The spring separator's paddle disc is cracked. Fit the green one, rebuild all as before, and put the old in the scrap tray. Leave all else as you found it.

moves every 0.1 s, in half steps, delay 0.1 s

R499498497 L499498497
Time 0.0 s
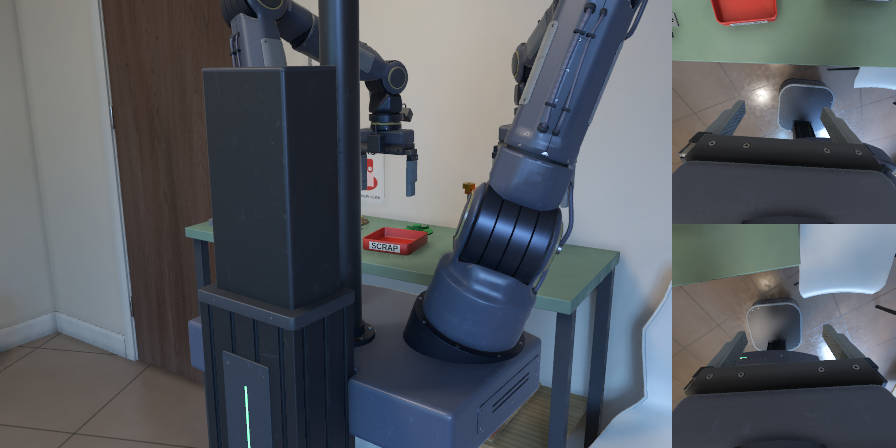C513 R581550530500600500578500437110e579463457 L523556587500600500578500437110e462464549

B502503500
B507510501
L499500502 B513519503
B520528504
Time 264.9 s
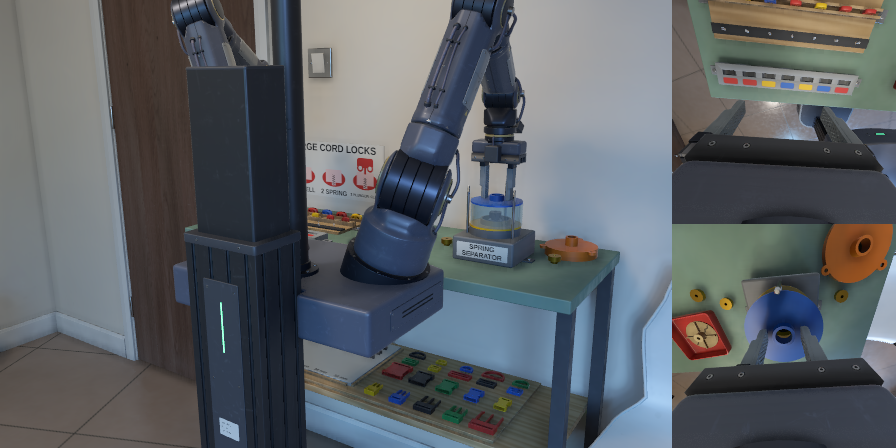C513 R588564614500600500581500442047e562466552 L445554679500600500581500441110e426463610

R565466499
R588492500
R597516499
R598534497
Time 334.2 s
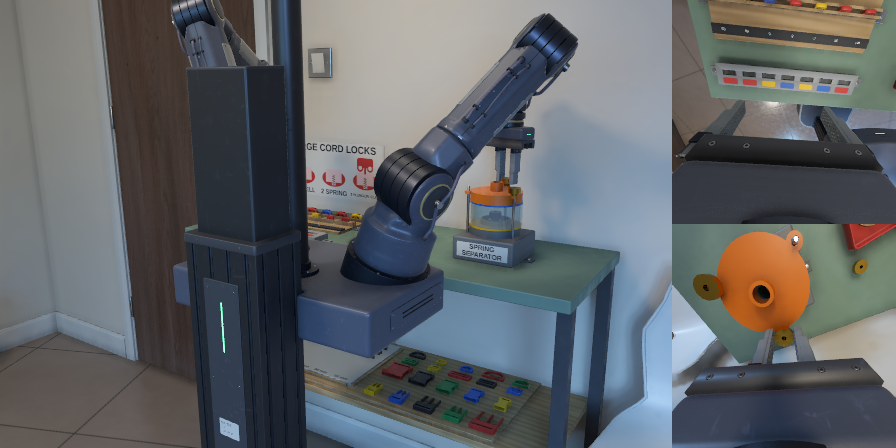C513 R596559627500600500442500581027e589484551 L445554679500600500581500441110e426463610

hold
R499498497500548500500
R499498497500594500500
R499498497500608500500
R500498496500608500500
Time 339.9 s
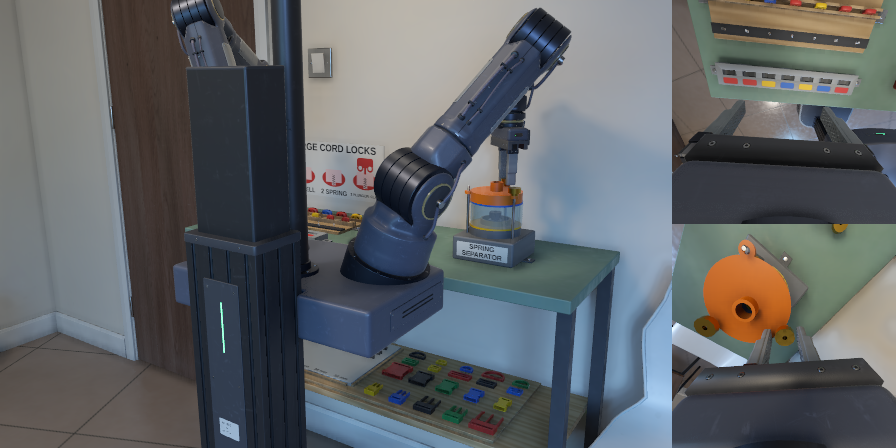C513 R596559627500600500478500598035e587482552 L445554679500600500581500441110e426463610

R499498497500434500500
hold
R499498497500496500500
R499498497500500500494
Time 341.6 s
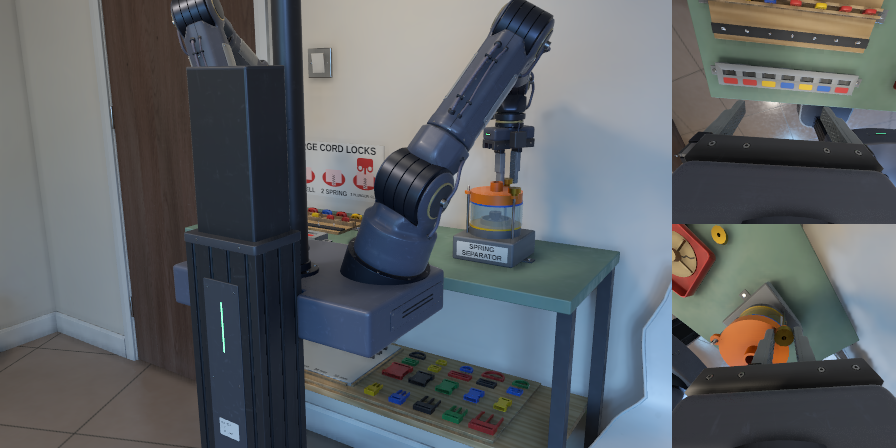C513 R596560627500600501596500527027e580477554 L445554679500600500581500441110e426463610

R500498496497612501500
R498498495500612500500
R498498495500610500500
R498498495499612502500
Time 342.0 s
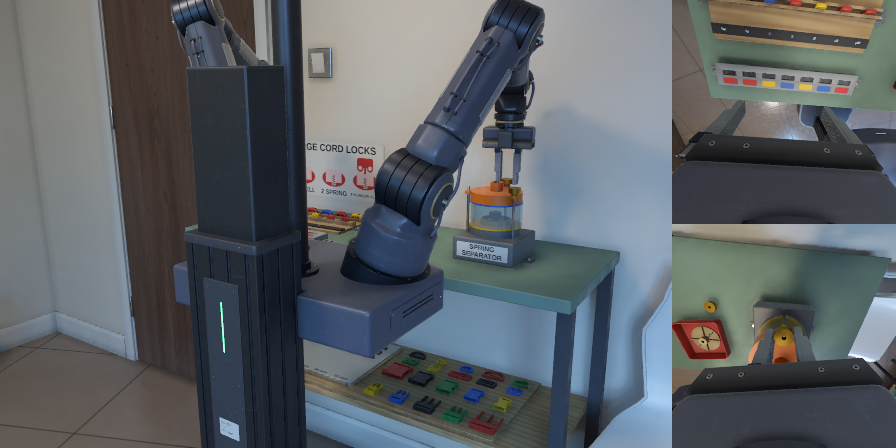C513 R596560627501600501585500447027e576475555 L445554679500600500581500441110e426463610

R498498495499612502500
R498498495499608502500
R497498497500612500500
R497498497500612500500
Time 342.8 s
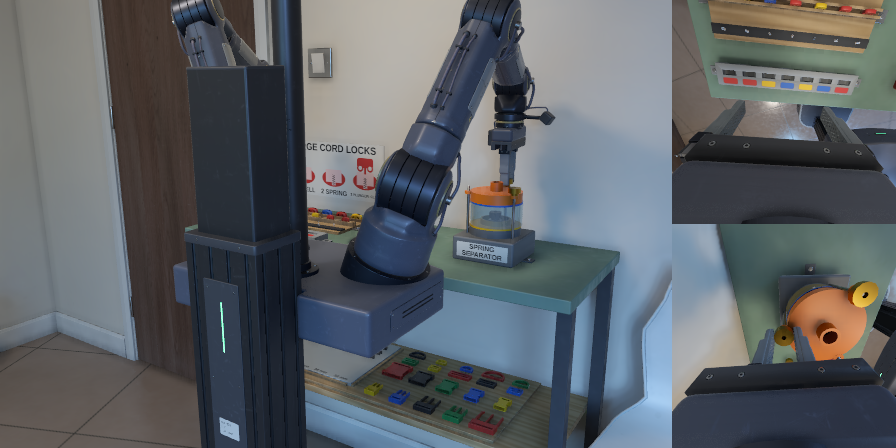C513 R596560627500600500438500422027e567471560 L445554679500600500581500441110e426463610

R499498497500608500510
R499498497500610500508
R499498497500598500500
R499498497500516500500
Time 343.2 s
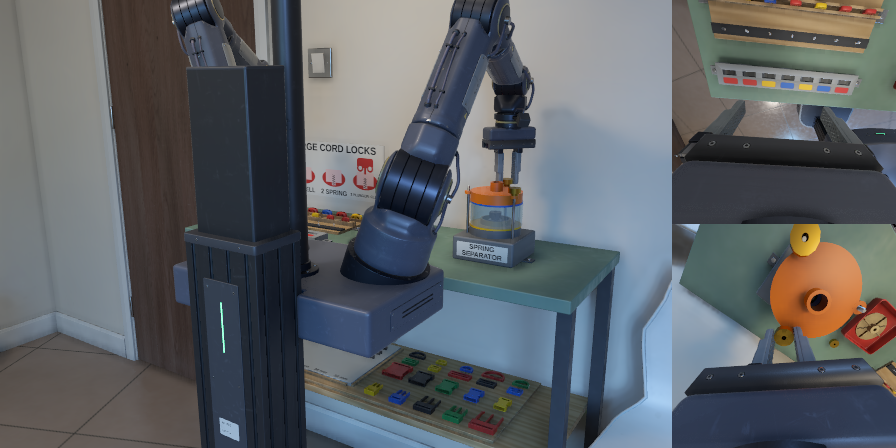C513 R596560627500600500400500492027e563470563 L445554679500600500581500441110e426463610

R499498497500436500500
R500498496500396500500
R499500497500388500500
R501500498500388500500
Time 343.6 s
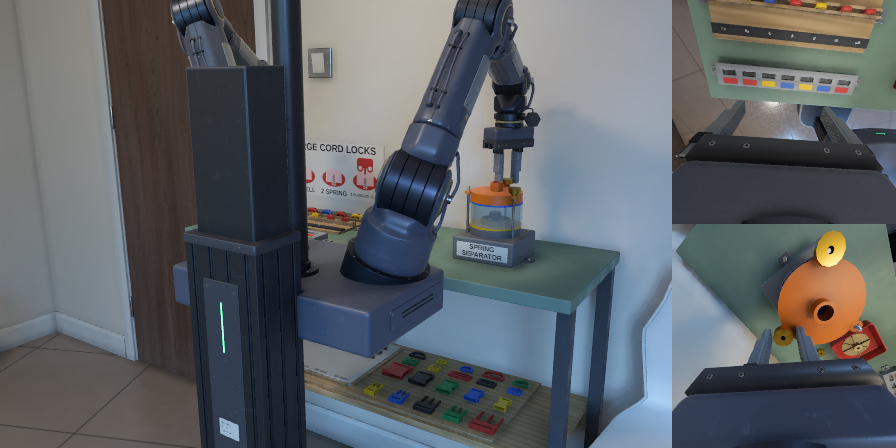C513 R596560627500600500414500449035e564470562 L445554679500600500581500441110e426463610

R501498498500388500500
R501498498500388500500
R499498497500390500500
R499498497500390500500e526510489
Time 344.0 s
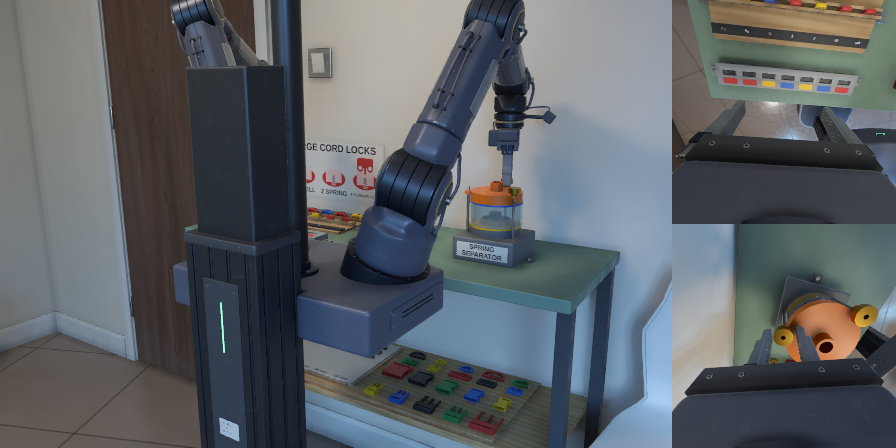C513 R596560627500600500481500402035e569472559 L445554679500600500581500441110e426463610

R499498497500390500500
R501500498500392500500
R501500498500388500500
R499498497500390500500
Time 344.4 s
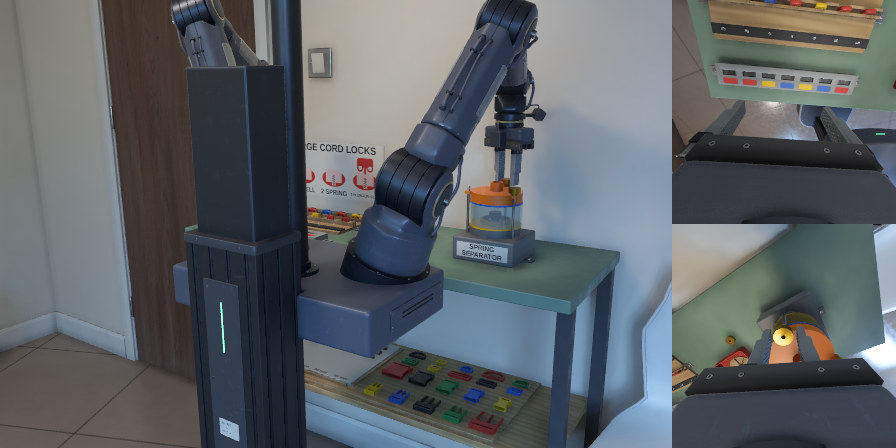C513 R596560627500600500561500420035e574474557 L445554679500600500581500441110e426463610

R499498497500392500500
R499500497500390500500
R500500500500390500500
R500498500500390500500
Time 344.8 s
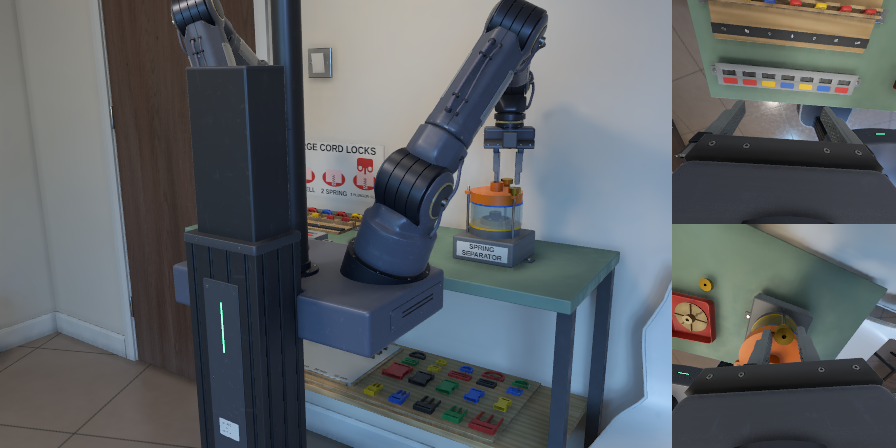C513 R596560627500600500600500492035e578475555 L445554679500600500581500441110e426463610

R499498497500390500500
R499500497500388500500
R499500497500390500500e525516490
R499498497500392500500
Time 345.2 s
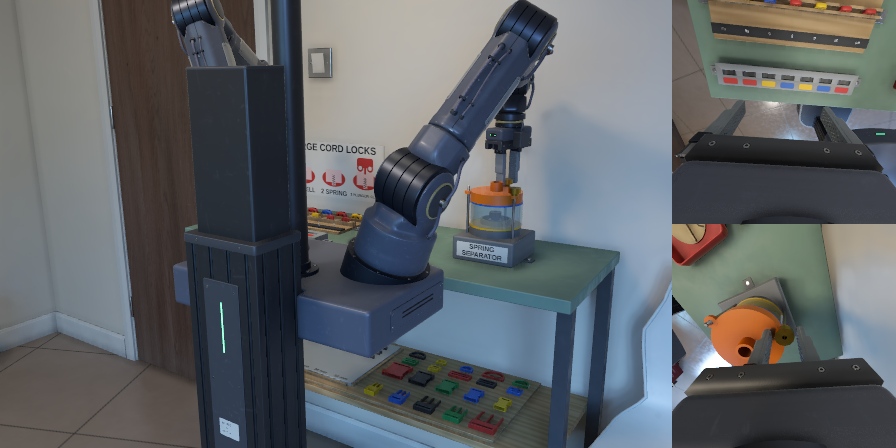C513 R596560627500600500573500568035e581478553 L445554679500600500581500441110e426463610

R499498497500390500485
R501500498500392500500
R501500498500396500500
R499498497502436501500
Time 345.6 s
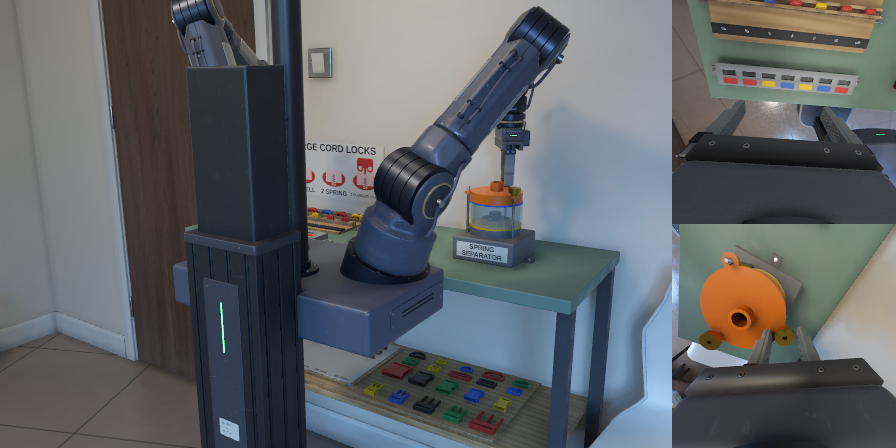C513 R596560627500600499499501600035e586481552 L445554679500600500581500441110e426463610

R499498497502478501500
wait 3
R499498497500502500490
hold
hold
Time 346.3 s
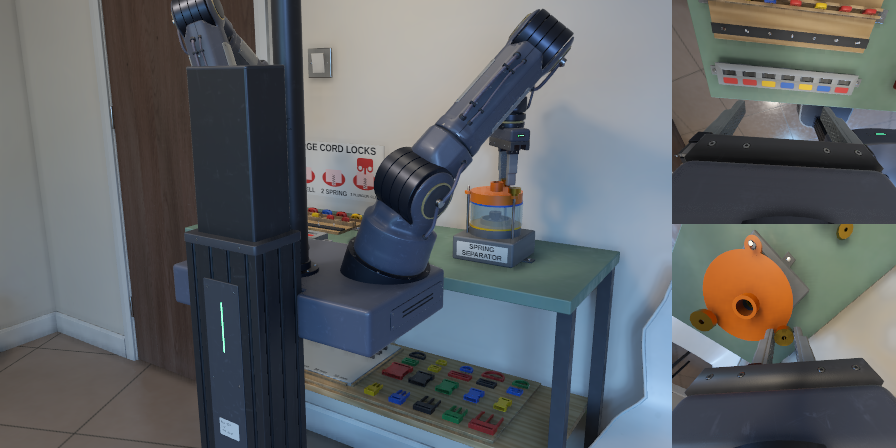C513 R596560627500600500480500598027e587482551 L445554679500600500581500441110e426463610

R500498496500548500500
R500498496500594500500
R500498496500610500500
R499498497500612500500
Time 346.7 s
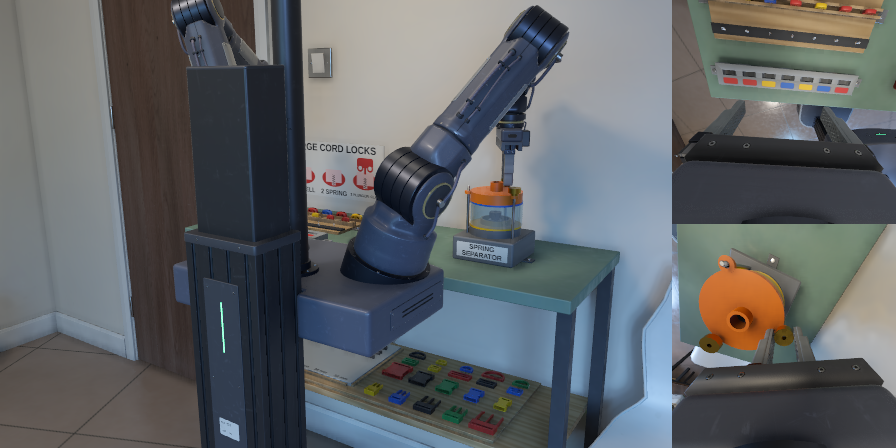C513 R596560627500600500524500597027e586481552 L445554679500600500581500441110e426463610

R499498497500612500500
R499498497500614500500e484492507
R499498497500612500500
R500498496500612500500
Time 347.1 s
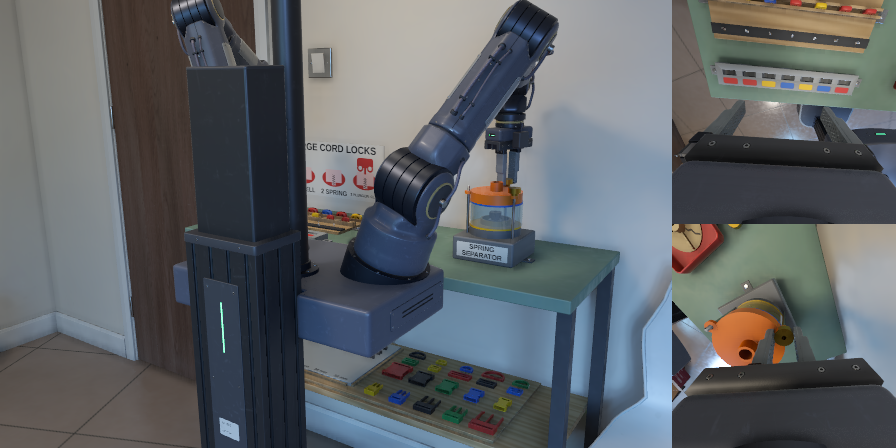C513 R596560627500600500588500547027e582478553 L445554679500600500581500441110e426463610

R500498496500610500500
R499498497500608500500
R499498497500610500500
R499498497500612500500
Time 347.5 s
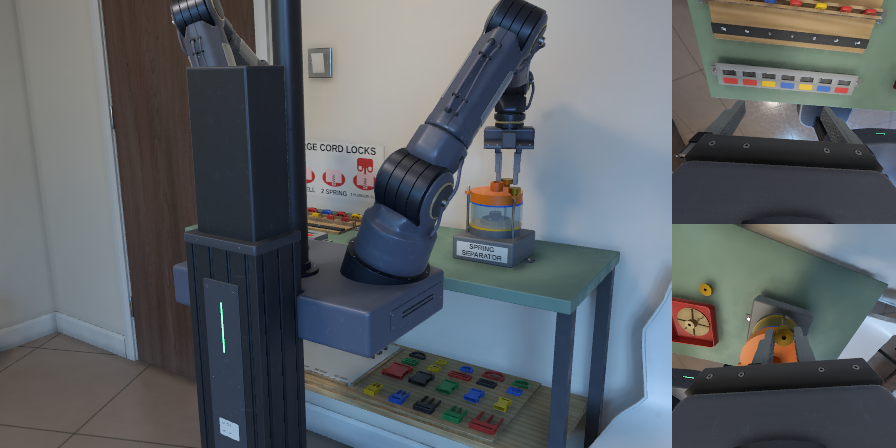C513 R596560627500600500594500465027e577475555 L445554679500600500581500441110e426463610

R499498497500608500500
R499498497500612500500
R499498497500610500500
R499498497500608500500
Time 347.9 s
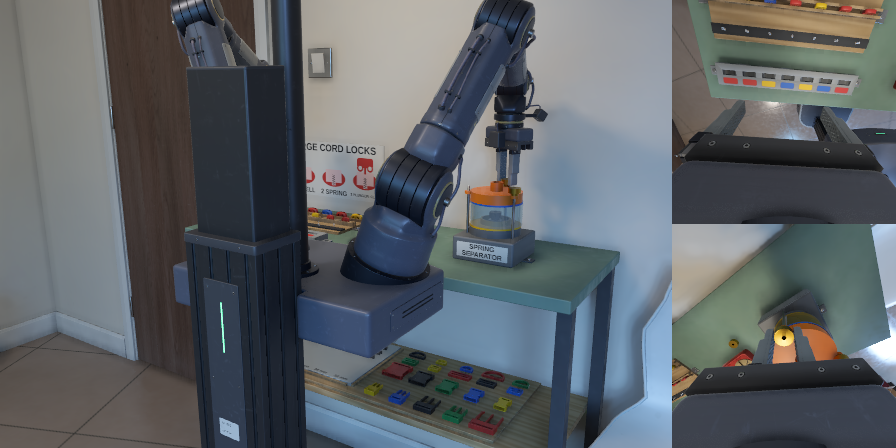C513 R596560627500600500537500407027e573473557 L445554679500600500581500441110e426463610

R499498497500610500500
R499498497502612501500e486494508
R499498497502612501500
R499498497500606500500
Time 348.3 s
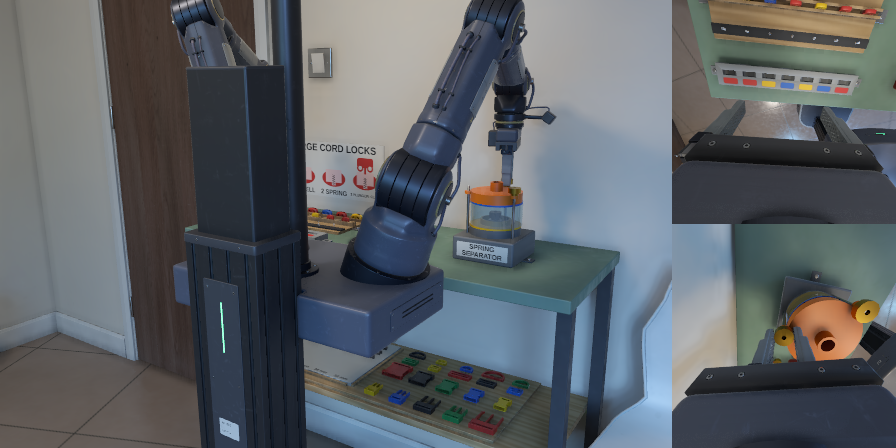C513 R596560627500600500456500410027e569472560 L445554679500600500581500441110e426463610

R499498497500580500500
R499498497500552500500
R499498497500540500500
R499498497500492500500
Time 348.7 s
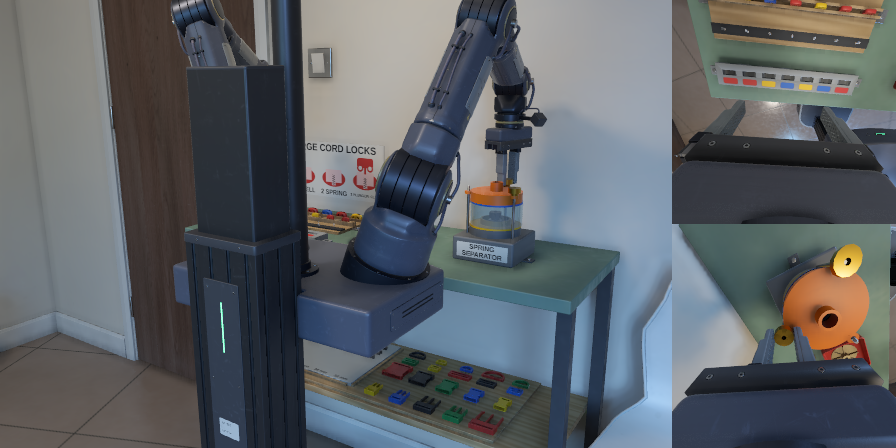C513 R596560627500600500416500446027e566471561 L445554679500600500581500441110e426463610

hold
hold
hold
hold
R499498497500518500500
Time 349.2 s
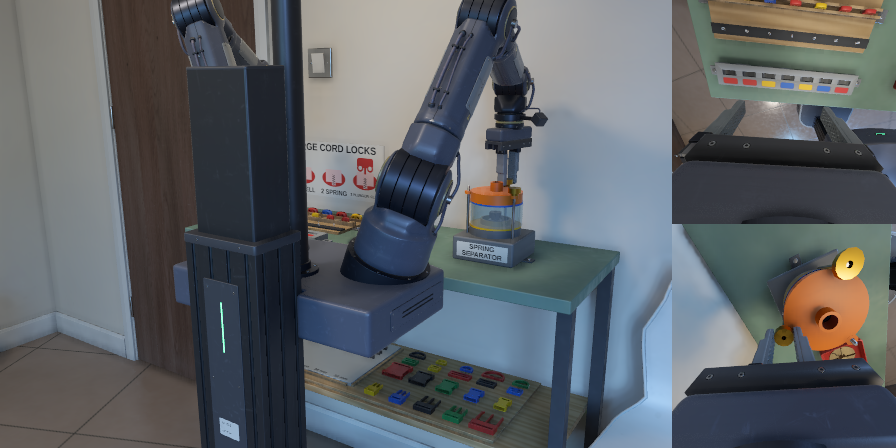C513 R596560627500600500420500440027e566471561 L445554679500600500581500441110e426463610

R499498497502536501500
R499498497502528501500
hold
hold
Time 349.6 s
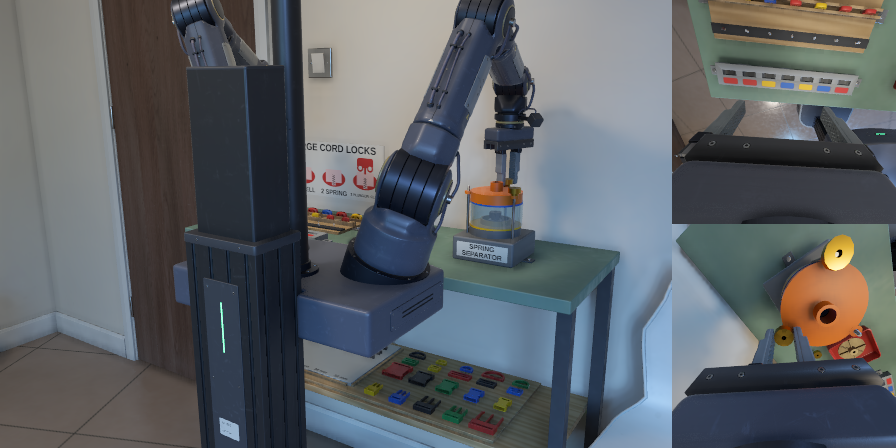C513 R596560627500600500412500453027e565470562 L445554679500600500581500441110e426463610

R499498497500502500515
hold
hold
hold
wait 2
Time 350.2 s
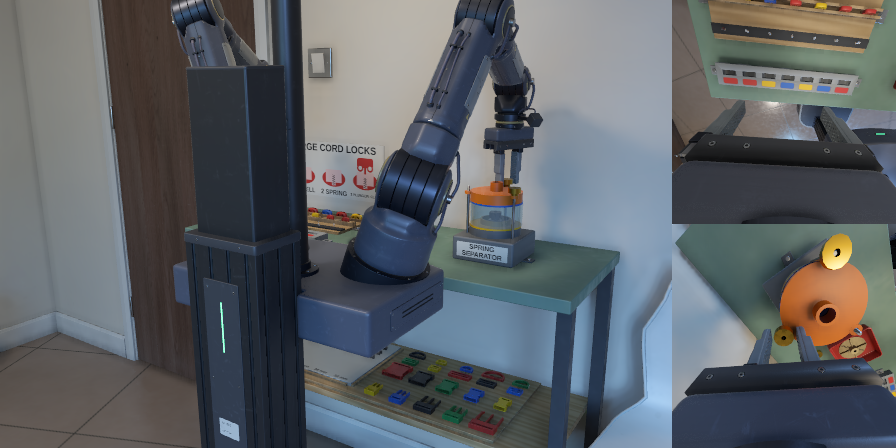C513 R596560627500600500411500454041e565470562 L445554679500600500581500441110e426463610

hold
hold
R501474498500494500500
R497450501500482500500
R481454510500450500500
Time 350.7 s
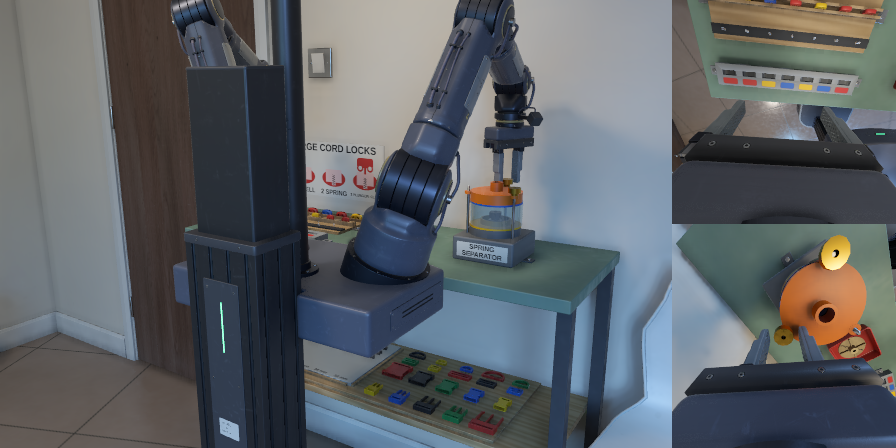C513 R596558627500600500412500453042e565470561 L445554679500600500581500441110e426463610

R462478520500418500500
R442506533500406500500
R427530545500406500500
R422546547500414500500
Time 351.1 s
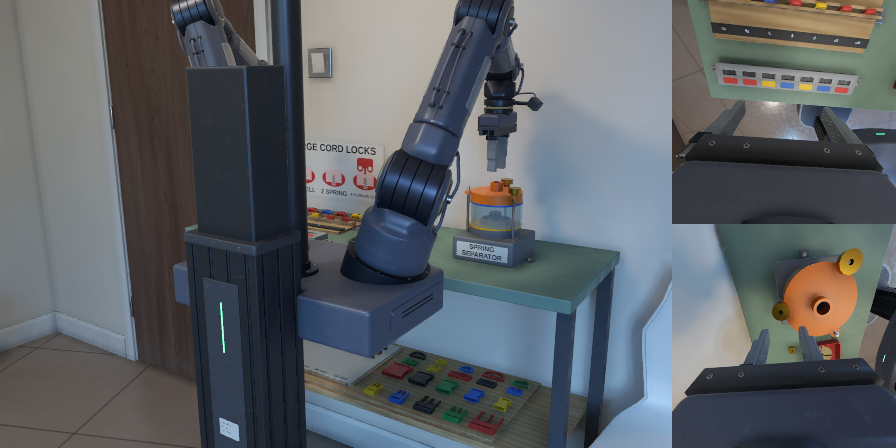C513 R589553632500600500447500415042e564470561 L445554679500600500581500441110e426463610

R425554544500424500500
R428560541500430500500
R431564540502432501500
R434570539502430501500
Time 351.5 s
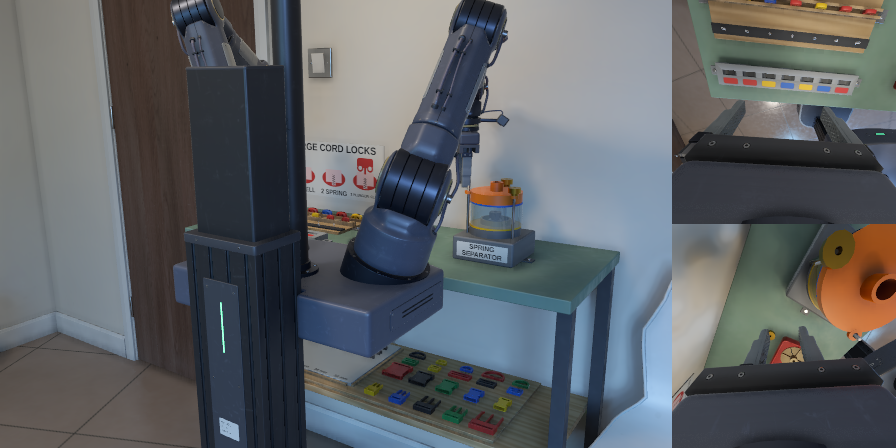C513 R572565642500600499506499400042e564474571 L445554679500600500581500441110e426463610

R439576536500426500500e506542556
R450580530500422500500e511548554
R461580523502420501500e513550548
R475564514502438501500
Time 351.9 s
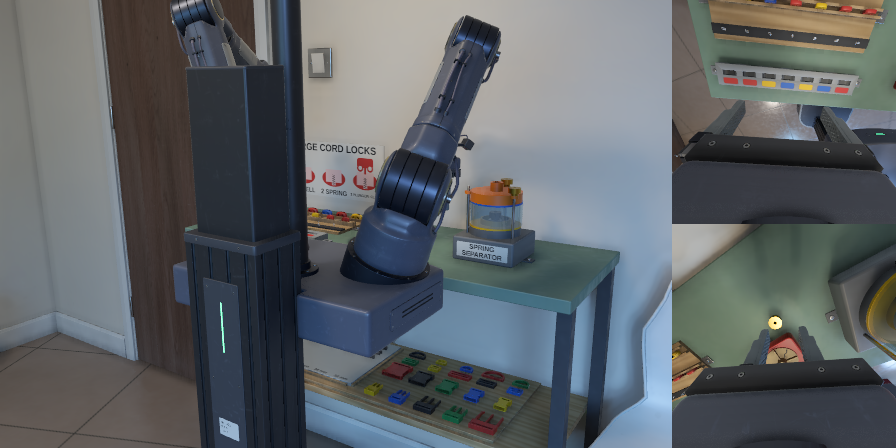C513 R559581650500600499558499419042e565483583 L445554679500600500581500441110e426463610

R490540505502464501500
R496520499502484501500
hold
R501498496500500500500
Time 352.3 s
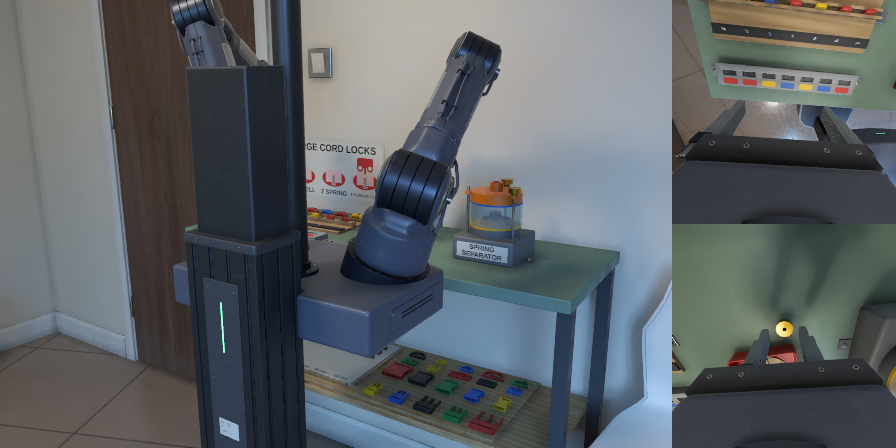C513 R556592653500600500581500442042e566489588 L445554679500600500581500441110e426463610

hold
R501498498
hold
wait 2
R499514497
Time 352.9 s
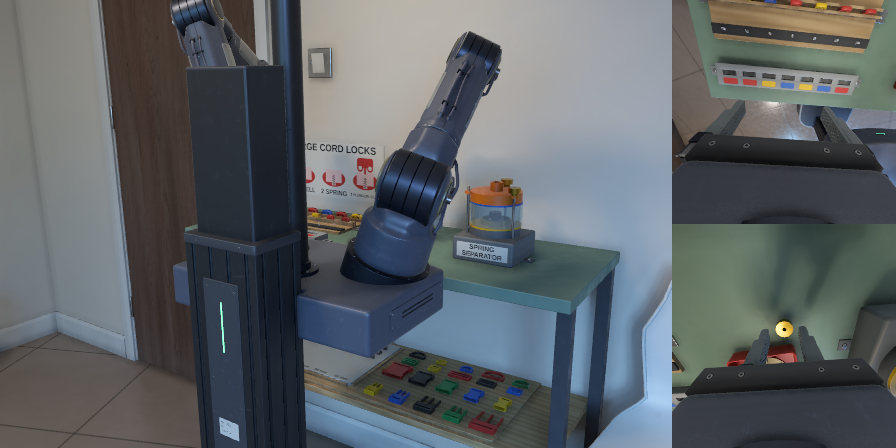C513 R556592653500600500581500442042e566489588 L445554679500600500581500441110e426463610

R499528497
R501530498
R501522498
R501512498
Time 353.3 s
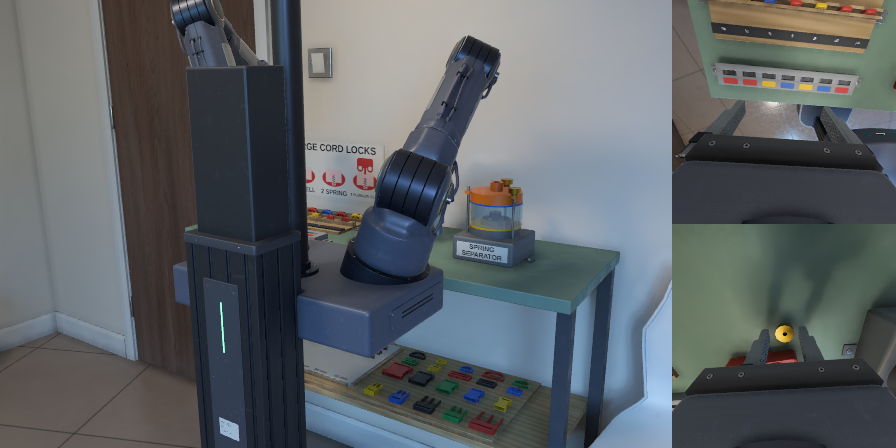C513 R555597653500600500581500442042e567491590 L445554679500600500581500441110e426463610

R501504498
hold
R501498496500500500474
hold
